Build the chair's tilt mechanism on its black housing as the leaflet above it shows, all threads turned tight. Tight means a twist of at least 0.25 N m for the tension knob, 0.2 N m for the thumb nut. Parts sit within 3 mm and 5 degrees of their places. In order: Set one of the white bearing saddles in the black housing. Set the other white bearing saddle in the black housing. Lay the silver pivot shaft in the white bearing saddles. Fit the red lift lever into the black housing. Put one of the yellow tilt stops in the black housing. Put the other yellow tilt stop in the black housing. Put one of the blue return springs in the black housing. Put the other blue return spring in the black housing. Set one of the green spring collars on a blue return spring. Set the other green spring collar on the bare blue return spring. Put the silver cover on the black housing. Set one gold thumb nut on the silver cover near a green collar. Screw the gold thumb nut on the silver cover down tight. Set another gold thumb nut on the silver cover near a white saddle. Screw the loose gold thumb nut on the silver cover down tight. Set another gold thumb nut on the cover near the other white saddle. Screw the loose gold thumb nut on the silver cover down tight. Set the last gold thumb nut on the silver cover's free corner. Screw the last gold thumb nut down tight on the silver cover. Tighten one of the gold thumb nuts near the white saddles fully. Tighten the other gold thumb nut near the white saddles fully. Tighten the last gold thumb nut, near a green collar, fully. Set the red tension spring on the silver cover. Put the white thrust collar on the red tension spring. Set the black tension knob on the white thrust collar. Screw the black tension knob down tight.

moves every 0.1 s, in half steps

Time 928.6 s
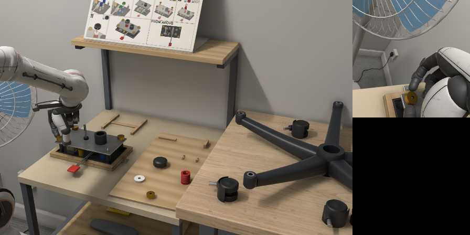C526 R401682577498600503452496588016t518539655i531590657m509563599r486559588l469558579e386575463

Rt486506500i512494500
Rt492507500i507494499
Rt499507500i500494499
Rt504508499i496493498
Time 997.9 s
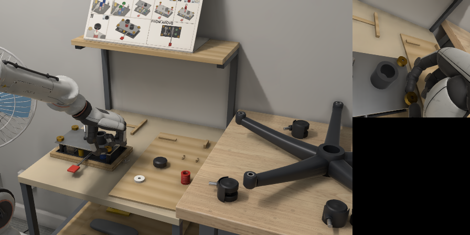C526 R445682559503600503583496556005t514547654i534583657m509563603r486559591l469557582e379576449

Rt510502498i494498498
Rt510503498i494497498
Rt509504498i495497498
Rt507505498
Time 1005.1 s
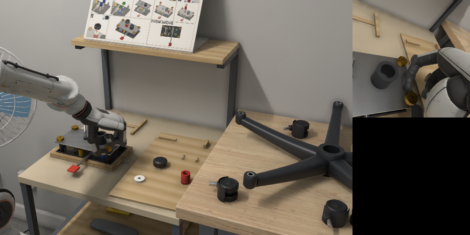C526 R445682559503600503583496556003t509548654i540582656m509563603r486559591l469557582e379576449

Rt505507499i495493498
Rt505504500
Rt505503499i497497499
Rt505502499i496497499
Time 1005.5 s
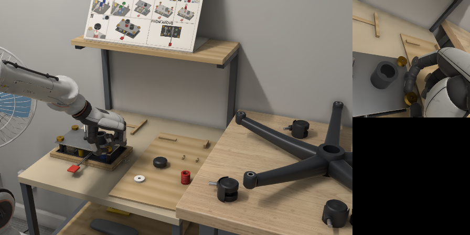C526 R445682559503600503583496556001t511549655i538581657m509563603r486559591l469557582e379576449

Rt506502498i496498498
Rt507502499i496498498
Rt507502499i496498498
Rt507503498i496497498
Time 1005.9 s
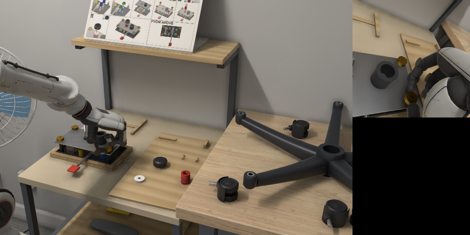C526 R445682559503600503583496556006t515547655i533583657m509563603r486559591l469557582e379576449

Rt506503498i496497498
hold
Rt502502499i499498498
Rt501498499i501502499
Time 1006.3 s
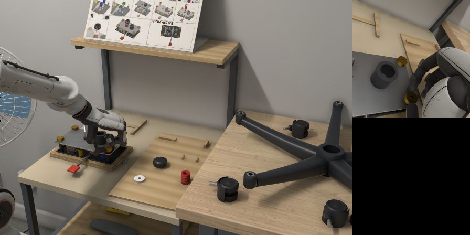C526 R445682559503600503583496556008t518545654i530585657m509563603r486559591l469557582e379576449

Rt500495500i502505500
Rt500495500i501505500
Rt502496500i498504500
Rt505498500i496502500
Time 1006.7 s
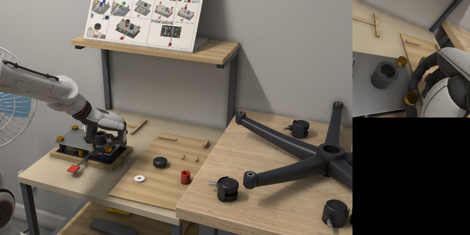C526 R445682559503600503583496556016t519539654i530591657m509563603r486559591l469557582e379576449

Rt506499500i495501500
Rt499500500i501500500
Rt500501500i499501500m500499501r500499501
Rt502501501i497502500m500499503r499499502l501498502
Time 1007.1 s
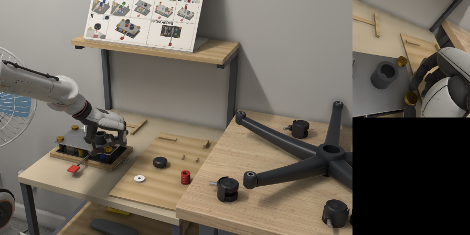C526 R445682559503600503583496556016t522539654i528592657m509563603r486558592l469557582e379576449

Ri497502500l501498503
Rt502506500i498495500r500499502
Ri499495500r500500501
Ri500495500
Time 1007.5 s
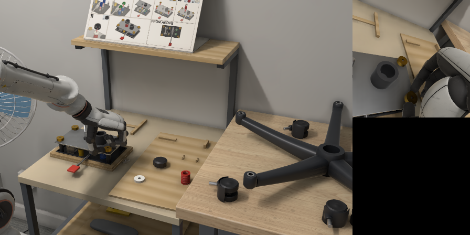C526 R445682559503600503583496556010t524544655i525588657m509562605r486557594l470555585e379576449

Rt500498500i501495500
Ri501495500
Rt500499499i500499499
Rt500503499i500498498m500500498r500500498l500500498
Rt500505498i500496497m500499495r500500496l501500496
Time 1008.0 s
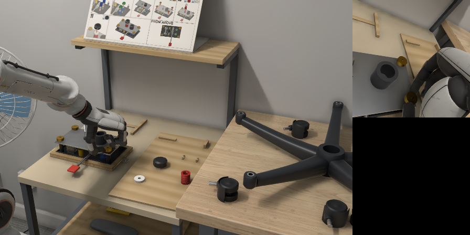C526 R445682559503600503583496556010t524543654i525586656m509562604r486557593l470555584e379576449

Rr500500496
Rt501504499i501495498m500500495r500500496l501501496
Rm500500495r500500496l501501496
Rm500500496r500501496
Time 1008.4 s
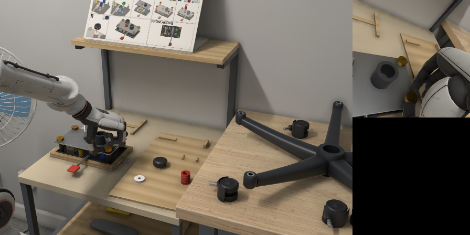C526 R445682559503600503583496556008t525544654i525585656m509562597r486557587l470557578e379576449

Rt500504499m500500496r500501496l500501497
Rm500500496r500501496l500501497
Rm500500496r500501496l500501497
Rm500501496r499501496l500501497
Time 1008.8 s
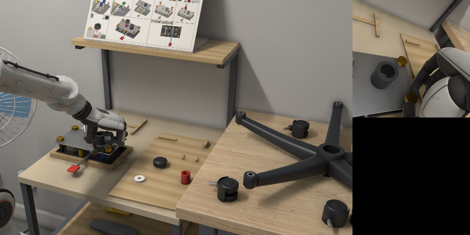C526 R445682559503600503583496556008t524544654i525585656m509562592r486558582l470558574e379576449

hold
Rm500502498r499502498l500501498
hold
hold
Rr500502499
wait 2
Rt500502499i500498499m500500502r500499502l500500501
Rt500496500i500504500m500500503r500498503l500499502
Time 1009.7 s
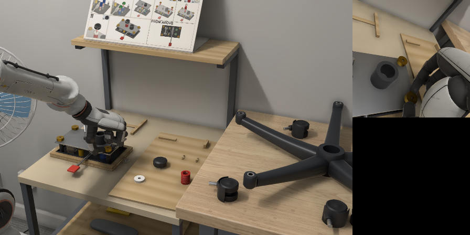C526 R445682559503600503583496556009t524544654i525585656m509564590r486561580l469559572e379576449

Rt499495500i502505500m500499504r500499503l501499503
Rt494497500i506503500m500499503r500499503l501499503
Rt489501500i511498500m500500503r500500503
Rt486505500i512495500m500500503l501500502
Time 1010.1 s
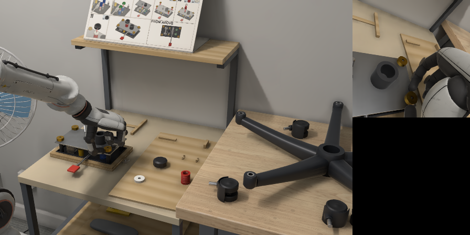C526 R445682559503600503583496556014t518540654i532589656m509563594r486559584l469558576e379576449

Rt490507500i509494500r500500502
Rt497507499i503494499m500500502l500500502
Rt503507499i498493498r500499502
Rt505507499i495493498m500500501
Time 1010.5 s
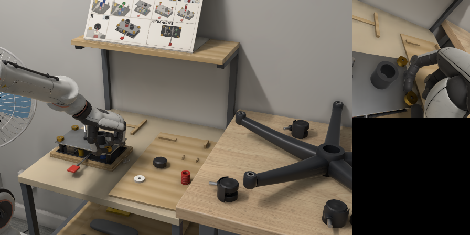C526 R445682559503600503583496556002t510549654i540581655m509563597r486559586l469558578e379576449

Rt505505500m500500501l501500501
Ri496496499
Rt506503499i496497498
Rt507502498i495497498m500500501r500500501
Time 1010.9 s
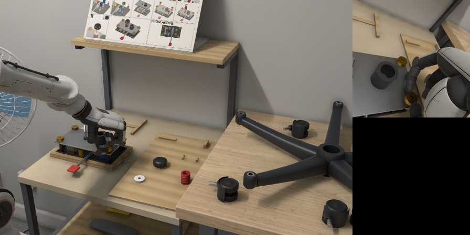C526 R445681559503600503583496556002t512549655i537581657m509563598r486558587l469558579e379576449

Rt508502498i494497498
Rt509503498i494497498
Rt509503498i495497497
Rt508504498i495496497
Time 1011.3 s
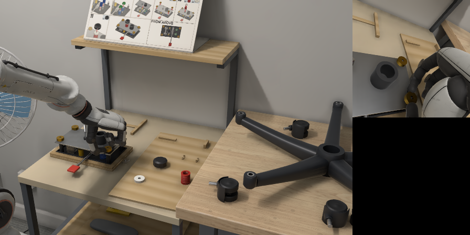C526 R445682559503600503583496556007t519545655i529584657m509563599r486558588l469558579e379576449

Rt507505498
Rt503499500i498501500
Rt502496500i500504500
Rt500495500i500505500
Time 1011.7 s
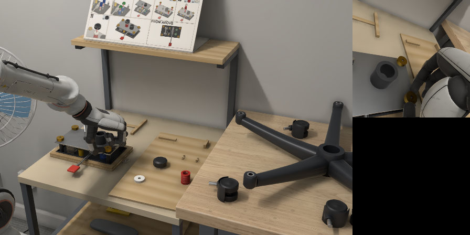C526 R445682559503600503583496556011t524543655i526587656m509563599r486558588l469558579e379576449

Rt496497500i503503500
Rt491500500i509500500
Rt487504500i513496500
Rt488506500i512494500
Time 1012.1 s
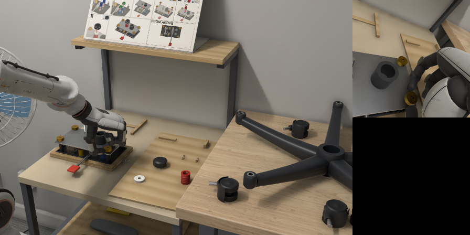C526 R445682559503600503583496556013t515541655i535588656m509563599r486558588l469558579e379576449

Rt494506499i506494499
Rt500507499i499493499
Rt505508499i495492498
Rt506506499i495494498
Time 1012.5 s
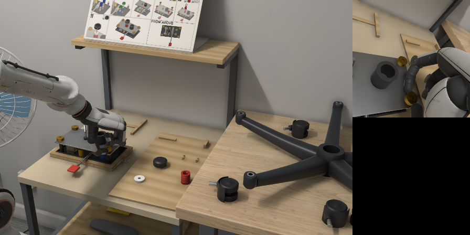C526 R445682559503600503583496556001t510550654i539580656m509563599r486558588l469558579e379576449

hold
Rt505503499i496497498
Rt506502499i495497498
Rt508502499i495498498
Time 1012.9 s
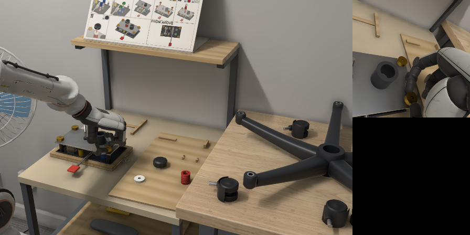C526 R445682559503600503583496556003t512548655i536581656m509563599r486558588l469558579e379576449

Rt509502498i495497498
Rt509503498i494497498
Rt509504498i495496498
Ri496496498
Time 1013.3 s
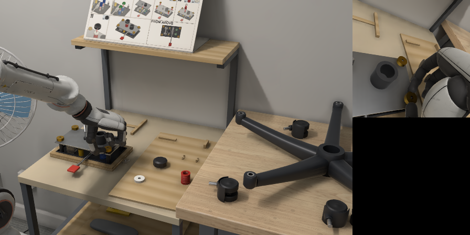C526 R445682559503600503583496556008t520545655i528584657m509563599r486558588l469558579e379576449

Rt504499500i497501500
Rt502497499i498503499
Rt502495499i500505499
Rt499496500i502503500
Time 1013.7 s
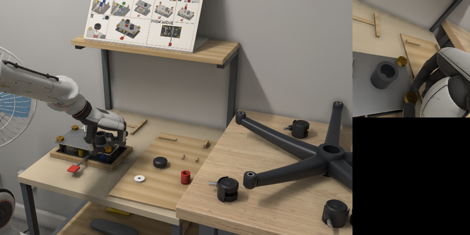C526 R445682559503600503583496556013t524541654i525588656m509563599r486558588l469558579e379576449

Rt493499500i507501500
Rt487503500i511497500
Rt486506500i512494500
Rt491506500i508494500
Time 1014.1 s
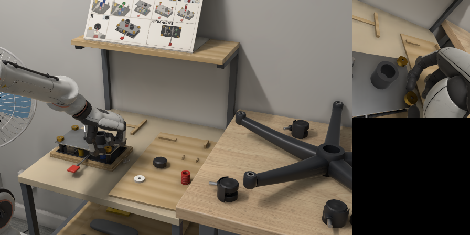C526 R445682559503600503583496556011t511543654i537586656m509563599r486558588l469558579e379576449

Rt499507500i502494499
Rt504508499i497493498
Rt505508499i495493498
Rt505504499
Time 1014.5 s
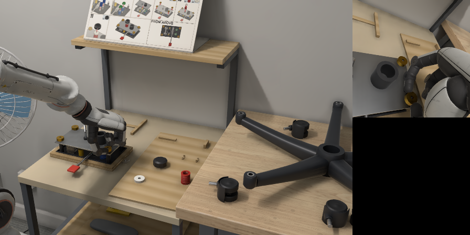C526 R445682559503600503583496556000t510550654i538580656m509563599r486558588l469558579e379576449

Rt505503499i496497499
Rt506502498i496497498
Rt507502499i495498498
Rt509502498i495498497
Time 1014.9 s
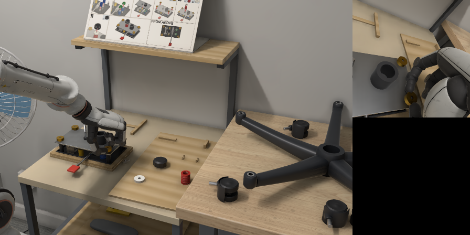C526 R445682559503600503583496556004t513548655i535582656m509563599r486558588l469558579e379576449

Rt509503498i494497498
Rt509503498i495497498
Rt508504498i495496498
Rt507505498
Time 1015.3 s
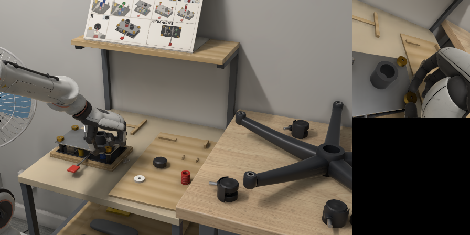C526 R446682559503600503583496556008t521545655i527585656m509563599r486558588l469558579e379576449

Rt503498500i498501500
Rt501496500i500504500
Rt500496500i501505500
Rt496498500i505503500
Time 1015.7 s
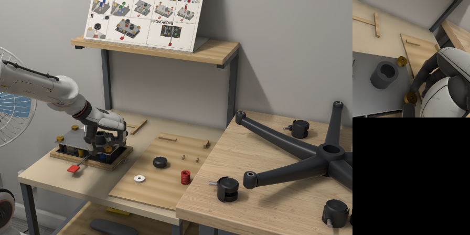C526 R445682559503600503583496556014t524541655i526589656m509563599r486558588l469558579e379576449

Rt490501500i510499500
Rt486504500i512495500
Rt488506500i510494500
Rt495506499i504494499
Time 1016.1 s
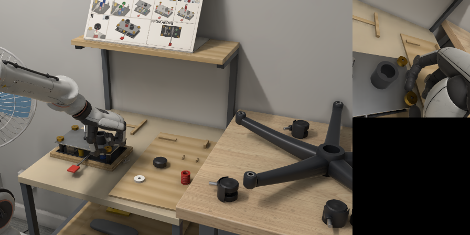C526 R445682559503600503583496556009t509544655i539585657m509563599r486558588l469558579e379576449

Rt502507499i499493498
Rt505508499i495492498
Rt506505499
hold
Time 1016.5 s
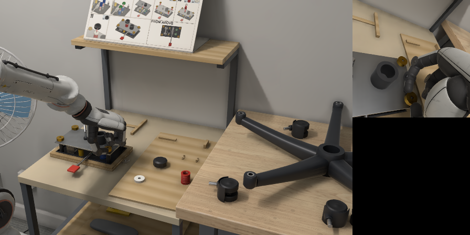C526 R445682559503600503583496556000t511550654i538580656m509563599r486558588l469558579e379576449

Rt506503499i496497498
Rt507502499i495498498
Rt508502498i494498497
Rt509502498i494497497
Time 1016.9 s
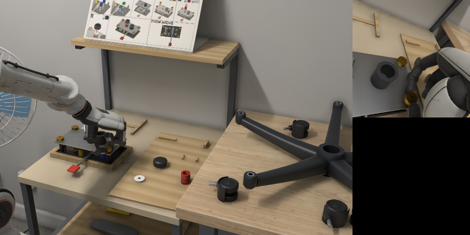C526 R445682559503600503583496556005t515547655i534583657m509563599r486558588l469558579e379576449

Rt509503498i495497498
Rt508504498i495496498
Rt507505498i496496498
Rt504499500i497501500
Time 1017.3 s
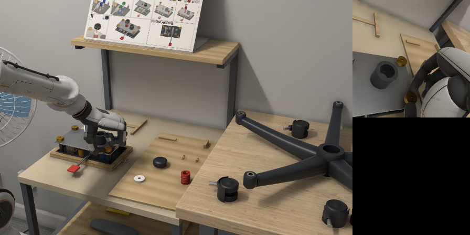C526 R445682559503600503583496556009t522544654i526585656m509563599r486558588l469558579e379576449

Rt502497500i499503500
Rt501495500i500505500
Rt498497500i503503500
Rt492500500i508500500
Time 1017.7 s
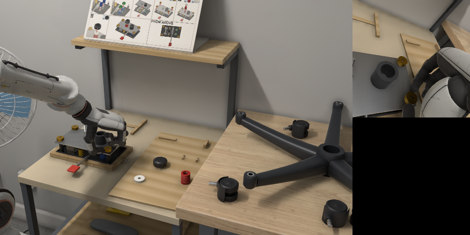C526 R445682559503600503583496556015t523540655i526590657m509563599r486558588l469558579e379576449

Rt487504500i512496500
Rt487506500i512494500
Rt493506499i507494499
Rt499506499i500494498
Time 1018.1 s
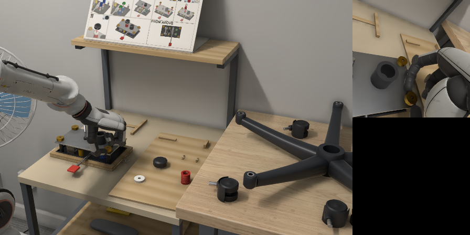C526 R445682559503600503583496556007t509546654i541584656m509563599r486558588l469558579e379576449

Rt504507499i496493498
Rt505507499i495493498
Rt505504500i497496499
Rt505503499i496497498
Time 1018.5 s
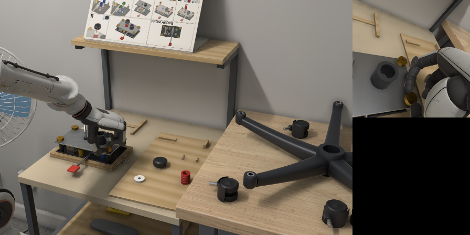C526 R445682559503600503583496556001t511550654i538580656m509563599r486558588l469558579e379576449

Rt507502499i496497498
Rt508502498i495498498
Rt508502498i494498498
Rt509503498i494497498
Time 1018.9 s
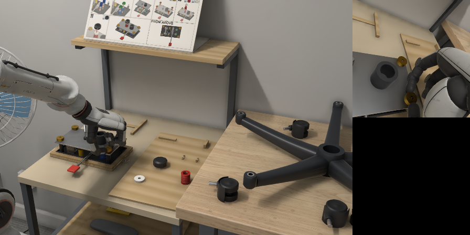C526 R445682559503600503583496556005t516546654i533583656m509563599r486558588l469558579e379576449

Rt509504498i495496498
Rt508505498i496496498
hold
Rt503498500i498502500
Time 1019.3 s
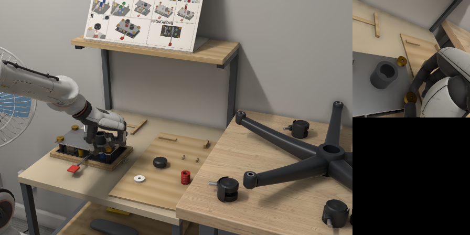C526 R445682559503600503583496556009t522544655i526585657m509563599r486558588l469558579e379576449

Rt502495500i500505500
Rt500496500
Rt494498500i505502500
Rt489502500i511498500
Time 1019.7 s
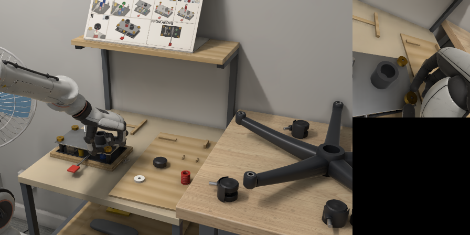C526 R445682559503600503583496556015t522540655i527590657m509563599r486558588l469558579e379576449

Rt486505500i513495500
Rt490506499i509494499
Rt497506499i503494499
Rt503507499i498493498
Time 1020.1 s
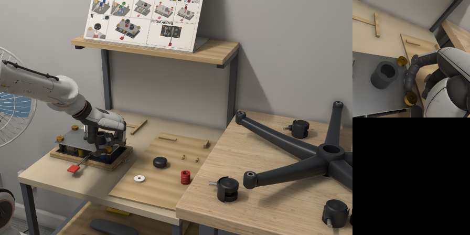C526 R445682559503600503583496556006t508546654i541583656m509563599r486558588l469558579e379576449

Rt505508499i495492498
Rt505505500i496495499
hold
Rt506503499i496497498
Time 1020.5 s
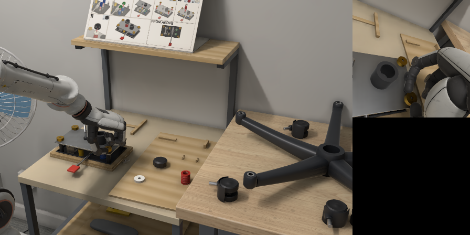C526 R445681559503600503583496556001t511550655i538580656m509563599r486558588l469558579e379576449

Rt507502498i495498497
Rt508502498i494498497
Rt509502498i494497498
Rt509503498i494497498
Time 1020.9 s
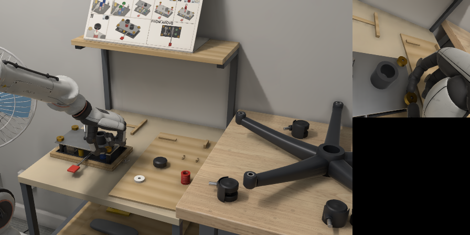C526 R445682559503600503583496556006t517546654i531584656m509563599r486558588l469558579e379576449

Rt508504498i495496498
Rt507505498
Rt503499500i498501500
Rt502496500i499504500
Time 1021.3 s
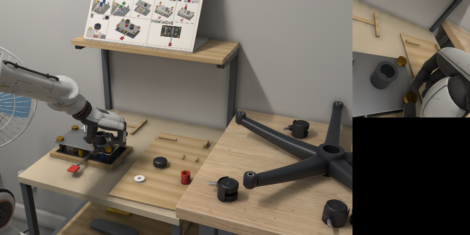C526 R445682559503600503583496556009t523544655i526585656m509563599r486558588l469558579e379576449

Rt501496500i500505500
Rt497497500i504503500
Rt491500500i509499500
Rt487504500i513496500
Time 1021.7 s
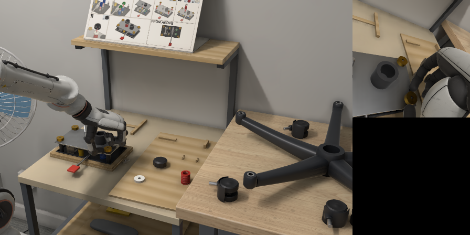C526 R445682559503600503583496556015t520540655i530589657m509563599r486558588l469558579e379576449

Rt487506500i511494500
Rt493506499i505494499
Rt500507499i499493498
Rt505508499i496493498
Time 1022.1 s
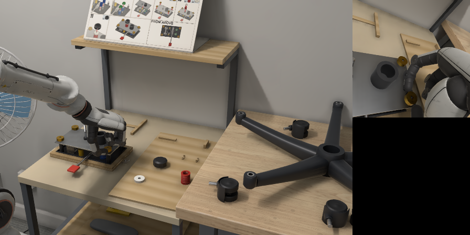C526 R445682559503600503583496556004t508548654i540582656m509563599r486558588l469558579e379576449

Rt507506500i496494499
hold
Rt505503499i496497498
Rt506502498i495497497
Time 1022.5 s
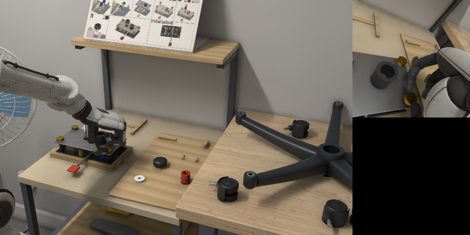C526 R445681559503600503583496556001t511550655i537580657m509563599r486558588l469558579e379576449

Rt508502498i494498497
Rt509502498i494498498
Rt509503498i494497498
Rt509504498i495496498
